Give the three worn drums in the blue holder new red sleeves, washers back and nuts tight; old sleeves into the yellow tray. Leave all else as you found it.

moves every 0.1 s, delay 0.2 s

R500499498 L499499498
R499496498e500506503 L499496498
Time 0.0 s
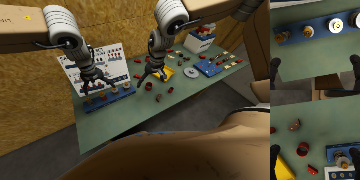C556 R521598330500600500405500470126t500426646i500574647e571509324 L452601320500600500595500530126t500575646i500426647e417513282 E482556

R499488499e502511507 L500489498e501494501
R500481499e502509508 L500481499e500488501
R500478498e500498505 L500477499e500484501
R500478498e498488502 L499478498e500484501
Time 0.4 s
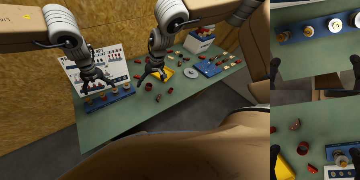C556 R521598330500600500405500470126t500426646i500574647e572514325 L452601320500600500595500530126t500575646i500426647e417514282 E482556

R500483498e498486501 L499483497e500488502
R499491498 L499492498e501496502
hold
hold
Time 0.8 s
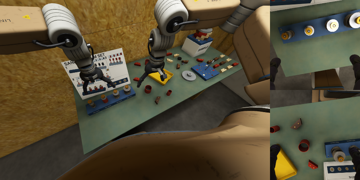C556 R521598330500600500405500470126t500426646i500574647e572519327 L451601320500600500595500530126t500575646i500426647e416516283 E482556

R500498499
hold
E502500
E518498
E547495
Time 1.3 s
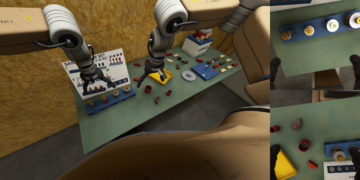C556 R521598330500600500405500470126t500426646i500574647e572518327 L451601320500600500595500530126t500575646i500426647e416516283 E482556

E582491
E610489
E625487
E623487
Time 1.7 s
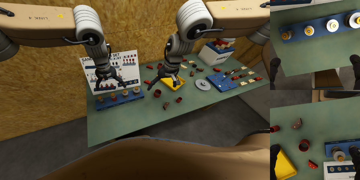C555 R541599323500600500400500491126t500426646i500574647e590518309 L471601328500600500600500509126t500575646i500426647e429516299 E495555

E603489
E569493
hold
hold
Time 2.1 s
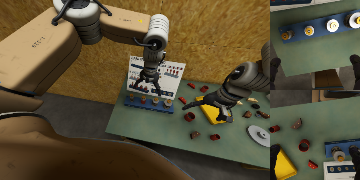C552 R578600291500600500408500539126t500426646i500574647e615519255 L520602329500600500592500460126t500575646i500426647e468517323 E523552

hold
hold
hold
hold
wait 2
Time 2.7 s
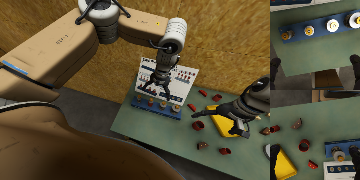C551 R583600284500600500412500547126t500426646i500574647e616519245 L527602327500600500588500453126t500575646i500426647e476517325 E528551

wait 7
L492504504500507500500t500498500i500503500
L485510510500514500500t500488500i500512500e490497505
L481513514500518500500t500488500i500512500
L481513516500519499500t500490500i500511500
L480514516500519499500t500493500i500511500
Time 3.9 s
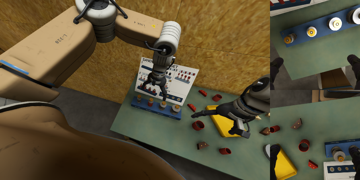C551 R583600284500600500412500547126t500426646i500574647e616519245 L524605330500600500581500442116t500567647i500434647e474516327 E528551

L481514515500519500500t500494500i500511500
L481514515500519500500t500495500i500511500
L481514515500519500500t500494499i500511498
L482515514500519500500t500493500i500511494
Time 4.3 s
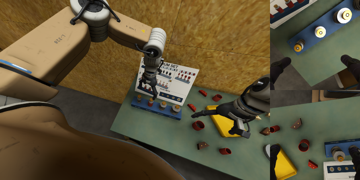C551 R583600284500600500412500547126t500426646i500574647e616519245 L516612337500600500561500421092t500557646i500448647e468518330 E528551

L483516513500518500500t500492500i500512488
L485518511501518500500t500492498i500512486
L488521509501518499500t500492495i500504493
L493520505500513499500t500492492i500504495
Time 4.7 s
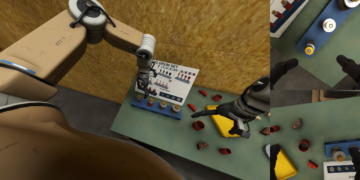C551 R583600284500600500412500547126t500426646i500574647e616519245 L510618343500600499540500408071t500549646i500462641e463520333 E528551

L496516501500508500500t500490489
L498508499t500488492i500504499
L499502499t500484497i500516493
Lt500502500i500500499
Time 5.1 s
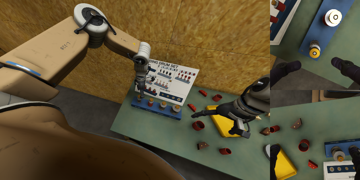C551 R583600284500600500412500547126t500426646i500574647e616519245 L507627345500600500521500402051t500537638i500469631e463525334 E528551

Lt500504496i500496501
Lt500504496
Lt500499497
L499498498t500499499
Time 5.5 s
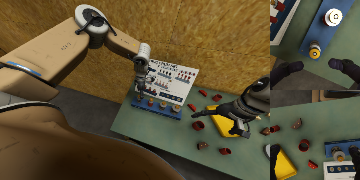C551 R583600284500600500412500547126t500426646i500574647e616519245 L507628346500600500520500402043t500532632i500472630e463525334 E528551

L498497498
hold
hold
hold
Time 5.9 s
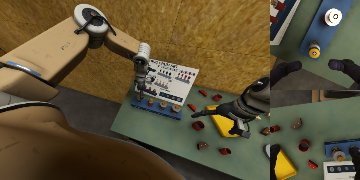C551 R583600284500600500412500547126t500426646i500574647e616519245 L507627345500600500520500402044t500531630i500470631e463525334 E528551

L499509499
L499519499
L499522499500501500500
L498521499
L498517499
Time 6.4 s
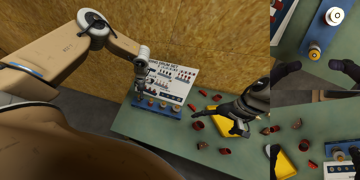C551 R583600284500600500412500547126t500426646i500574647e616519245 L507632345500600500520500402044t500531630i500470631e464528334 E528551

L499512499
L499506499
hold
hold
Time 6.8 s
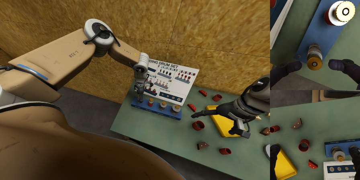C551 R583600284500600500412500547126t500426646i500574647e616519245 L506640345499600500519500402044t500531630i500470631e465534334 E528551

hold
hold
L500498500500500499500t500493500i500505500
hold
Li500505500
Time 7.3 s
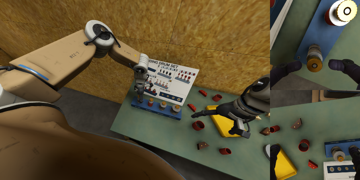C551 R583600284500600500412500547126t500426646i500574647e616519245 L506640345500600500519500402043t500530630i500470631e465534334 E528551

L499499499t500498500i500505500
Lt500498500i500505500
Li500505500
Lt500497500i500505500
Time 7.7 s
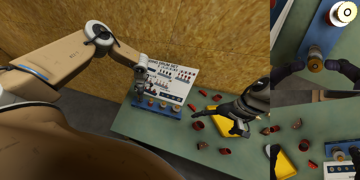C551 R583600284500600500412500547126t500426646i500574647e616519245 L507640346500600500519500402030t500524630i500477631e465534334 E528551

Lt500497500i500505500
Lt500497500i500502500
Lt500500499i500503498
Lt500497498i500508496
Lt500493496i500513493
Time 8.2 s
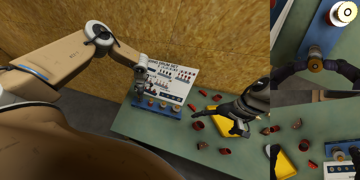C551 R583600284500600500412500547126t500426646i500574647e616519245 L507640346500600500519500402023t500521631i500481631e465534334 E528551

L499499499500496500500t500492496i500514493
L499498499500477500500t500491496i500514494
L499498499500456500500t500491496
L499498499500446500500i500512495
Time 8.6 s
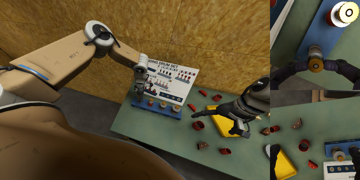C551 R583600284500600500412500547126t500426646i500574647e616519245 L507640346500600500525500403020t500520629i500484630e465534334 E528551

L499498498500445500500i500514493
L500498498500444500500
L500498499500444500500
L500498499500443500500
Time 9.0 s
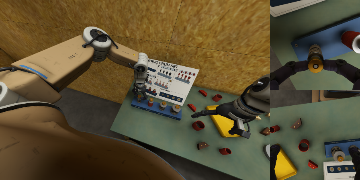C551 R583600284500600500412500547126t500426646i500574647e616519245 L507640346501600500586499449020t500520630i500483630e462539335 E528551

L499498499500444501500
L500498499500444501500
L500499499501445500500
L499499499501444500500
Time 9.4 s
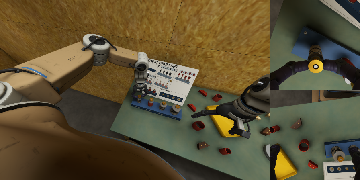C551 R583600284500600500412500547126t500426646i500574647e616519245 L507640346500600500598500520020t500520630i500483630e460544336 E528551

L499498499500444500500
L499498499500444500500e504504499
L499499499500445500500e504498499
L499498500500445500500e504497499
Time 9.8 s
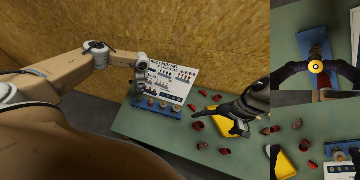C551 R583600284500600500412500547126t500426646i500574647e616519245 L507640346500600500543500590020t500520630i500483630e459549335 E528551

L499498500500443500500e504499499
L498498499500444500500e504499500
L498498499500445500500
L498498500500444500500e502501499
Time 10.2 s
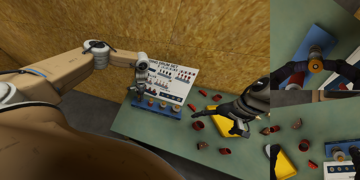C551 R583600284500600500412500547126t500426646i500574647e616519245 L507640346500600500462500593020t500520630i500483630e460548335 E528551

L498499499500444500500e502498499
L498498499500443500500
L498498499500445500500e501500499
L498499499500444500500e502498499
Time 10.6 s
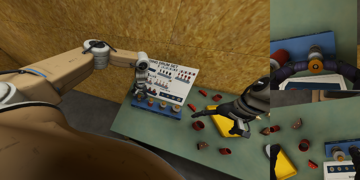C551 R583600284500600500412500547126t500426646i500574647e616519245 L507640346499600500406499535020t500520630i500483630e460548335 E528551

L498498499500445500500e501499499
L498498498500445500500e500500499
L498499498500444500500t500494497i500511495e500501499
L498499498500444500500t500498499i500504498
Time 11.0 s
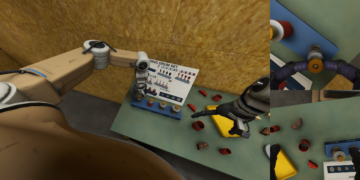C551 R583600284500600500412500547126t500426646i500574647e616520245 L507640346500600500411499455020t500520630i500483630e459548335 E528551

L499498498500451500500t500501500i500499500
L499498498500490500500t500503500i500497500
L499499499500532500500t500505500i500496500
L499499499500552499500t500507500i500493500e504489501
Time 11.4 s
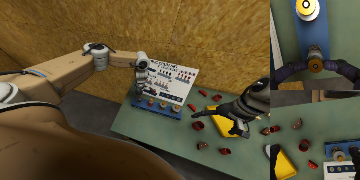C551 R583600284500600500412500547126t500426646i500574647e616519245 L507640346500600499462499408023t500521630i500481631e459550335 E528551

L499499499500556499500t500503500i500493499
L499498499500557500500i500497500
L499498498500556500500
L500498498500555500500
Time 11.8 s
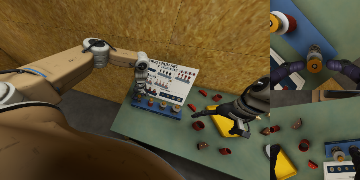C551 R583600284500600500412500547126t500426646i500574647e616519245 L507640346500600499409500458035t500527630i500475630e460547335 E528551

L499499499500556500500e507488498
L499498499500555500500
L499498499500556500500
L499499499500556500500
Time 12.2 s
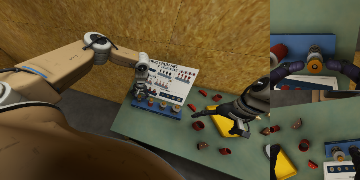C551 R583600284500600500412500547126t500426646i500574647e616519245 L507640346499600500408499538035t500526630i500475631e462542335 E528551

L499498499500557499500e507488498
L499498499500556500500e506493498
L499498499500555500500
L498500498500556500500e503499499
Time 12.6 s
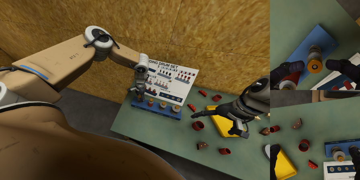C551 R583601284500600500412500547126t500426646i500574647e616520245 L507641346500600500466500594035t500526630i500475631e464539335 E528551

L499497499500556500500e502501500
L499499499500555500500e501504499
L499499499500556500500e502503500
L499499499500557499500e501501501
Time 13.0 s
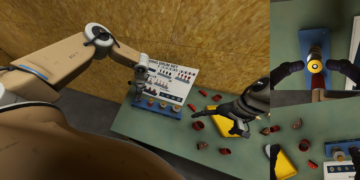C551 R583600284500600500412500547126t500426646i500574647e616519245 L507640346500600500537500593035t500526630i500475631e464536334 E528551

L499499499500555499500e500502501
L499498499500556500500e502502500
L499498499500555500500e502502499
L499498498500555500500e503501500
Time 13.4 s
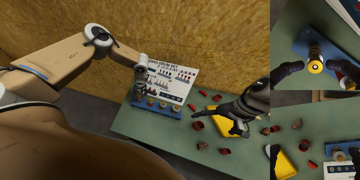C551 R583600284500600500412500547126t500426646i500574647e616519245 L507640346500600500593500536035t500526630i500475631e464536335 E528551

L499499498500555500500e502503499
L499499499500556500500e502503500
L499499500500556499500t500494500i500505500
L499499499500555499500
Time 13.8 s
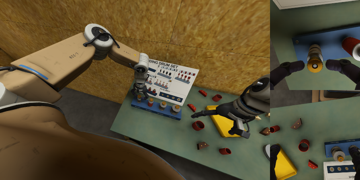C551 R583600284500600500412500547126t500426646i500574647e616519245 L507640345500600500584500446035t500526630i500475631e464537335 E528551

L499497499500553500500t500495500i500505500
L498498498500533500500i500505500
Lt500498500i500505500
Lt500502500i500501499
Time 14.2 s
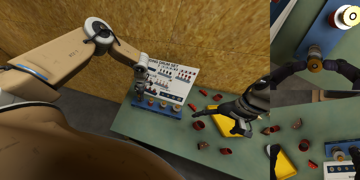C551 R583598284500600500412500547126t500426646i500574647e616519245 L507638346500600500524500403024t500520630i500480631e465532334 E528551

L499499499500500500500t500499498i500506496
Lt500495497i500511494
L499499499500496500500t500493496i500512494
L499499499500477500500t500494497i500510495
L500498499500456500500t500493497i500511495e495514504
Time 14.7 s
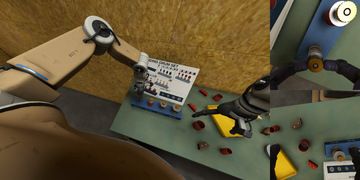C551 R583598284500600500412500547126t500426646i500574647e616519245 L507639346500600500519500402022t500521629i500482630e466531334 E528551

L499498499500446500500i500510496
L499498499500445500500
L499498499501445500500
L500499499501445500500t500494498
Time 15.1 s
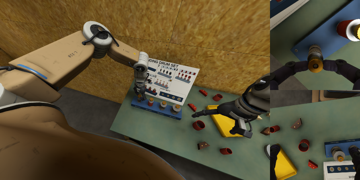C551 R583598284500600500412500547126t500426646i500574647e616519245 L507639346500600499567499426020t500520629i500483630e463536335 E528551

L499499499500444500500
L499498499500444500500
L499499499500444500500
L499499499500444500500
